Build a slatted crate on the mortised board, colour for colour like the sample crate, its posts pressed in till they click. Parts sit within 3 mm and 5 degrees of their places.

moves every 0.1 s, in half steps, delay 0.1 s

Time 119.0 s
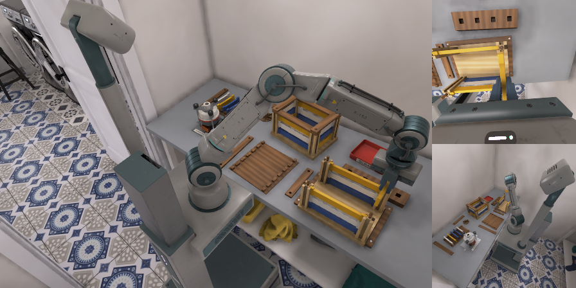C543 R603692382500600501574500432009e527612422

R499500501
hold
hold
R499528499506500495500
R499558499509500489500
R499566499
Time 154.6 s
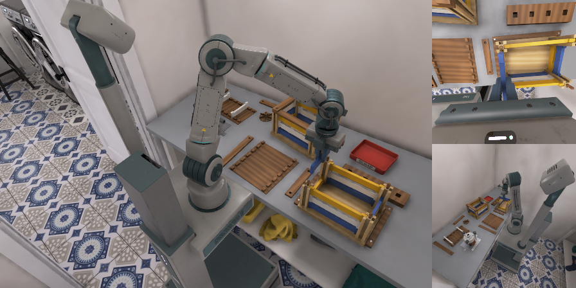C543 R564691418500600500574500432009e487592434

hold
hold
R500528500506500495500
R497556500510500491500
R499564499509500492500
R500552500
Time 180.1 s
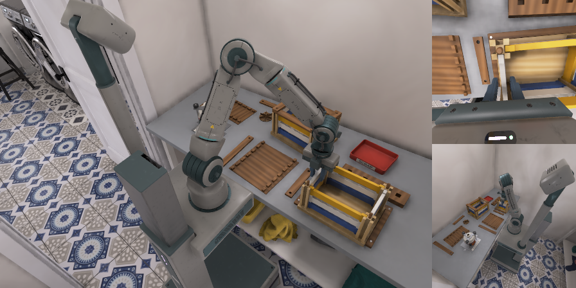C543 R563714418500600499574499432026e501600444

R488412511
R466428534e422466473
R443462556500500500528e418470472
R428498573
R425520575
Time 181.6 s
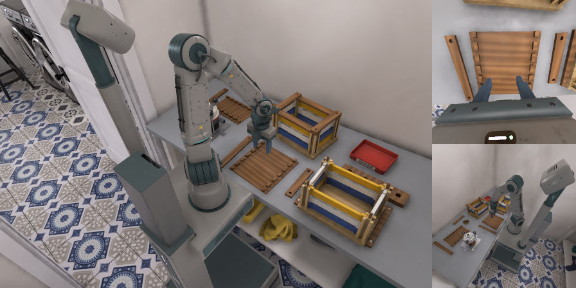C543 R516720464501600499574498432054e467591442

R420542564e469518546
R417544561e466520546
R415542555503500500500e465518542
R415540546e467518538
R435534532e476516530
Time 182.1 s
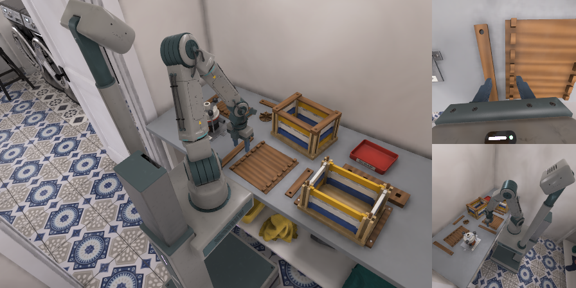C543 R495731479501600499573499432054e458596454

R459528520e487514522
R482514510
hold
hold
hold
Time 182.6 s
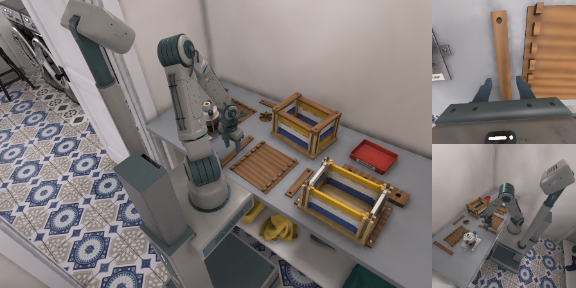C543 R487736483501600500573499432054e455599459

R501516499
R503530497499500501500
R501536499
R501532501
R500520500
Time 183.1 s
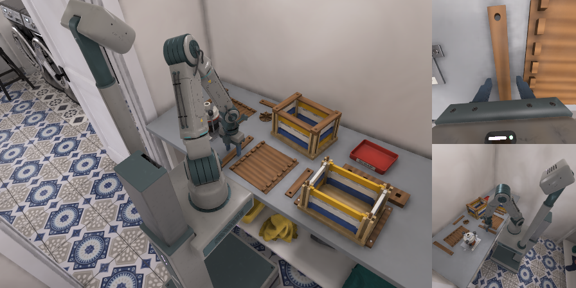C543 R488741483500600499573499432054e458601464

hold
hold
R499500499501500501460
R500500500500500500460
R501500499500500500463
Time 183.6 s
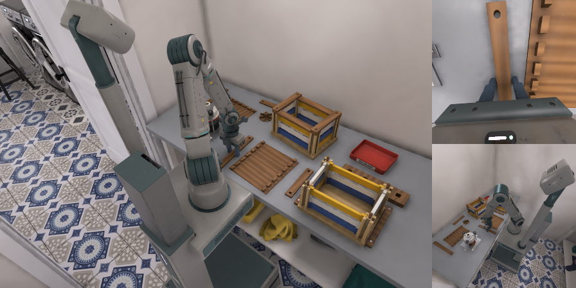C543 R487743483500600499573500432029e460603466

hold
hold
hold
hold
R503480500
R510460496500502500500
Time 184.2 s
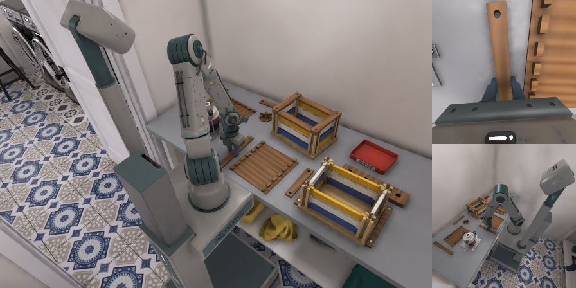C543 R488743483500600499573500432029e460603466

R531440483500512500500
R557430470500524500500
R577432460500532500500e503472446
R585442451499536499500
R584448444499538499500
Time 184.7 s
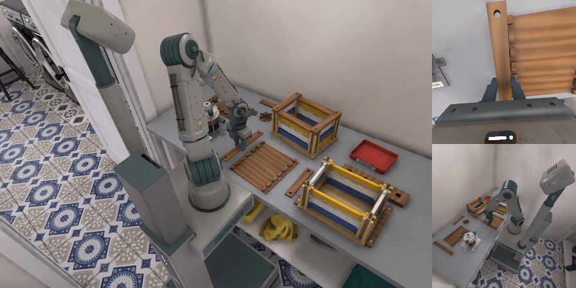C543 R498728478499600500563501422029e458595453

R581448438499538499500
R577446431499540499500
R572446427499540499500e511486458
R566448424499538499500e508488461
R564448421500538500500e506490465
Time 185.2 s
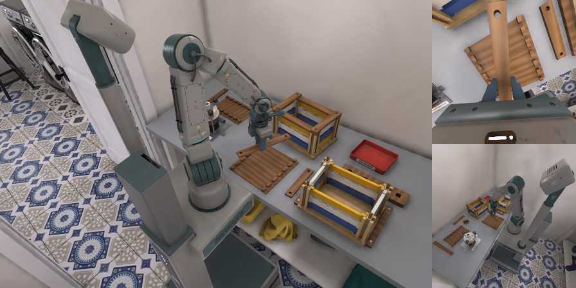C543 R518715461500600500532500405029e463591441

R560446417500538500500
R558446415499538499500
R557454414497538500500
R558462415497538500500
R554476422500534500500e536496471
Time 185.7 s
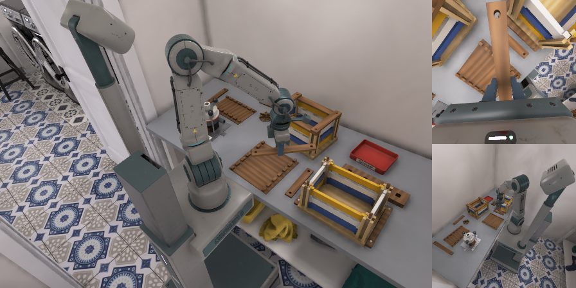C543 R534701440499600500498500400029e465589434

R545490433500528500500e538498474
R542498439499524499500e539506513
R546500437499526499500e546514545
R550500430499530499500
R555500418500534500500
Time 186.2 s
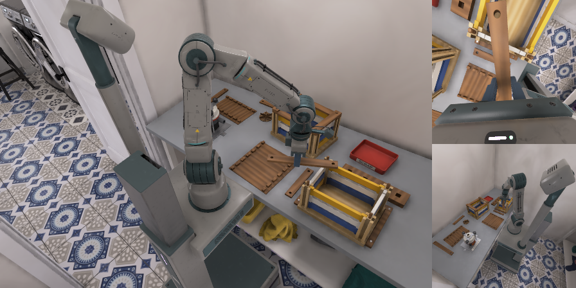C543 R546698422500600500472500404029e475590434

R559500410500536500500
R562500407500538500500
R563500406500538500500
R557500414499534499500
R542500436499526499500e564530499
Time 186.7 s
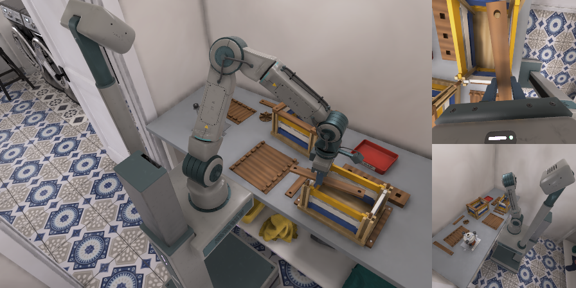C543 R562698399499600501442500418029e498597440

R525500462499516499500e540520499
R509500484e517508498
Re501502499
hold
hold
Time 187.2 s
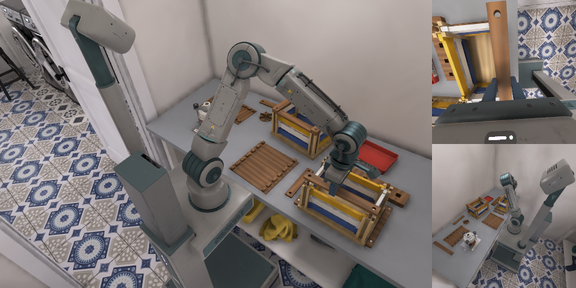C543 R568698390500600500432500426029e507602440

hold
R499508499
R499516499
R500522500
R500522500
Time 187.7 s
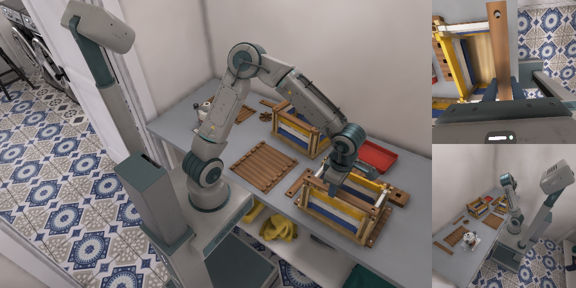C543 R568701390500600500432500426029e508602440

R500526500
R499530499501500499500
R500528500
R500520500
hold
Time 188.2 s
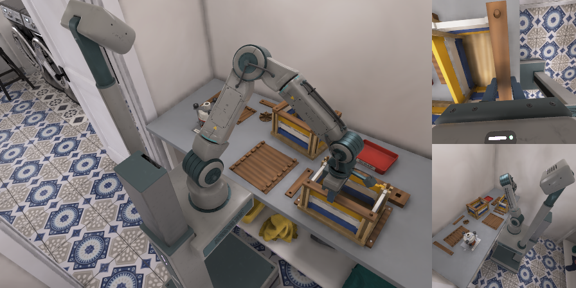C543 R568707390500600501432500426029e511604439

R500504500
hold
hold
R500500500500500500521
hold
hold
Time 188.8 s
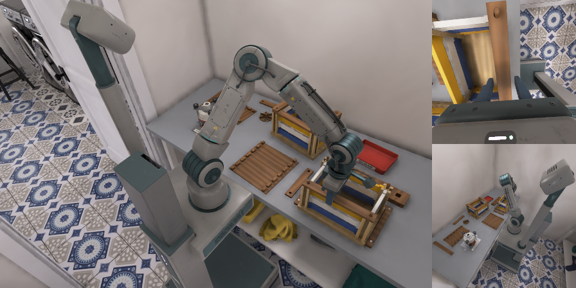C543 R568708390500600501432500426050e512605439

hold
R500490500
R500472500
R494444508e468482507
R487414522500498500500
R473414554499492501504
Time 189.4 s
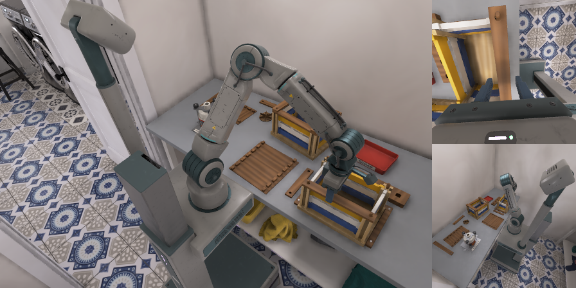C543 R568702390500600501432501426050e508603440

R454444587499484501500
R440476613500476500500
R437494621500474500500e385456450
R435500620501474501500e400458391
R438502620501474501500e430468350
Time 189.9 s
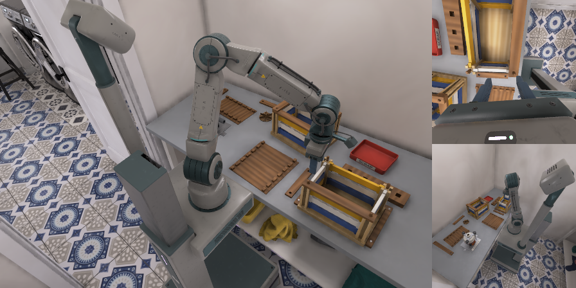C543 R556690413500600500444500417054e481591437

R440502621500474500500e462484359
R438500623500474500500
R437500624500476500500
R437500624500476500500
R435502623501474501500
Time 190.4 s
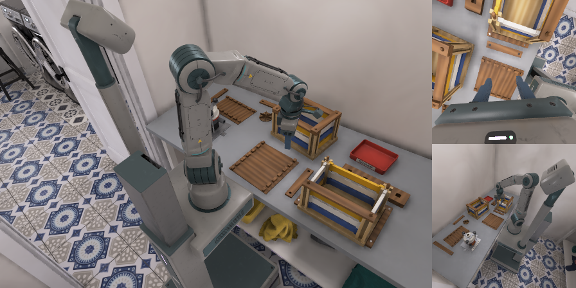C543 R539690444500600500465500406054e471587410

R435502623501474501500
R437502624501474501500
R437502624501474501500
R437502624501474501500
R437502621501476501500
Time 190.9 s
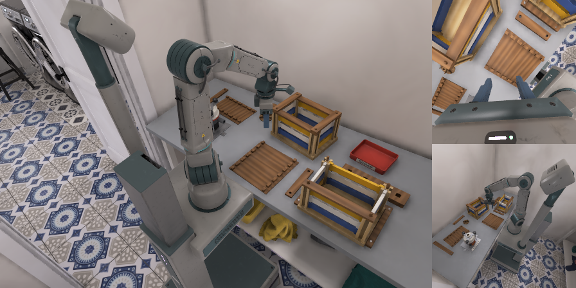C543 R523690476500600500488500401054e469587422

R437502621501476501500e472514582
R438502623503474500500e467518586
R437502624501474499500e467522583
R437502621500474500500e472528582
R437502621501474501500e473534581
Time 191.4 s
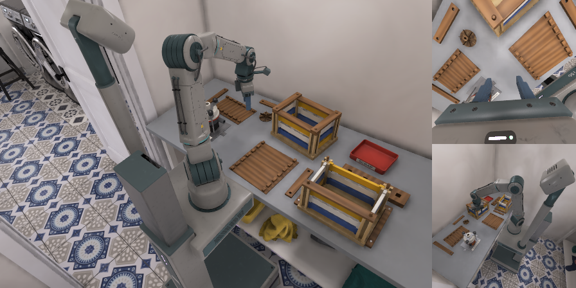C543 R506691508500600500511500401054e462591443

R437502621501474501500
R437502621501474501500
R438504620500474500500
R440514619501476499500
R438528617503476500500
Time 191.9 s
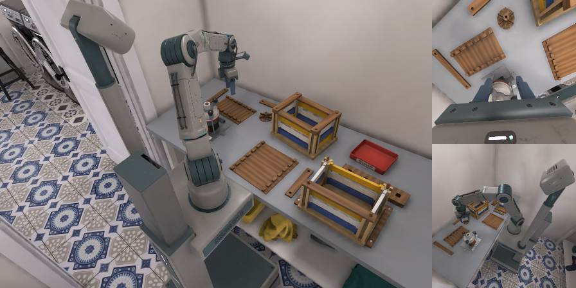C543 R489691539500600499534499406054e456602465

R443546613501474501500
R448564606501474501500
R451578601501474501500
R449582596501474499500
R454584595501474499500
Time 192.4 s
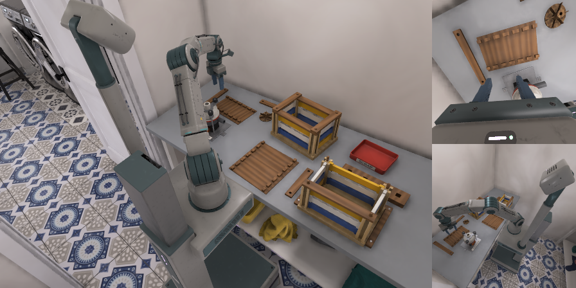C543 R473705568499600499555500416054e453621487

R452584597503476500500
R460586587503478500500
R468588569501482499500
R481578544500490500500
R492562524
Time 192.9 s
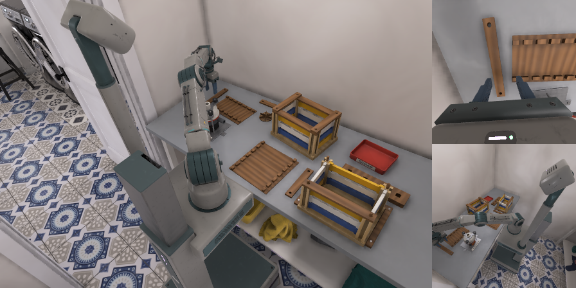C543 R461727591500600500571500430054e455653504

R498538510
R500516503503500500500
hold
R501498499
hold
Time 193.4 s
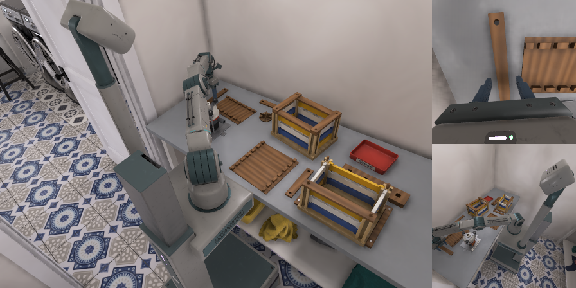C543 R460736594500600500572500431054e456663507

hold
R500514497
R499530496
R497538497
R499534499
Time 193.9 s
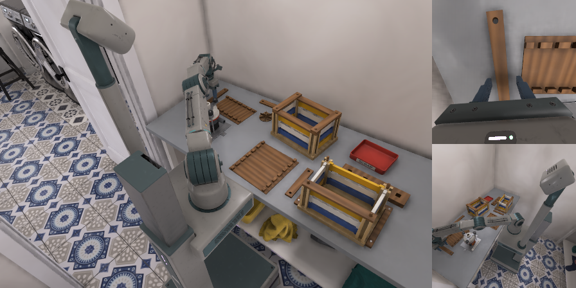C543 R460739593500600500572500431054e456663507

R500520500
hold
hold
R501500499500500500460
R501500499500500500460
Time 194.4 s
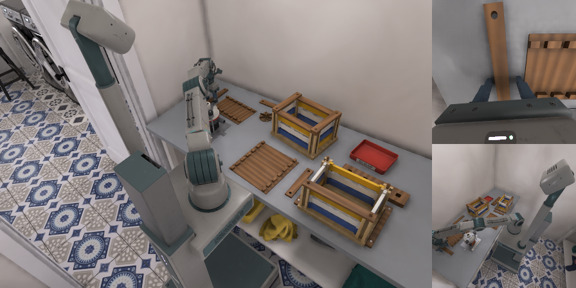C543 R460744593500600500572500431054e455665508

R500500500500500500460
R500498500500500500471
hold
hold
R503482497
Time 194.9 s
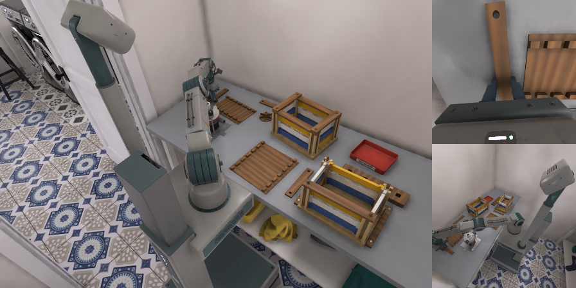C543 R460744593500600500572500431029e456665507

R505460493
R512424481500508500500e489434485
R520396469500516500500e486408475
R528378462500522500500
R532376455500524500500
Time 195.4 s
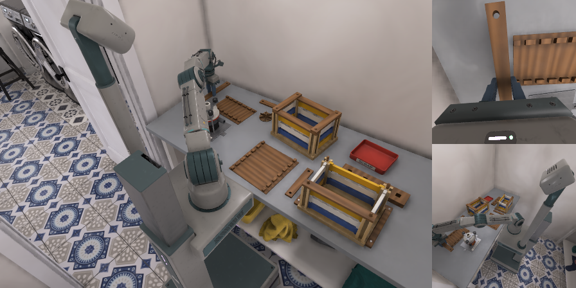C543 R463726589500600500567501425029e454652504

R538384447497524500500
R546396435497524500500
R561426418500524500500
R573456402500526500500
R578480392500526500500
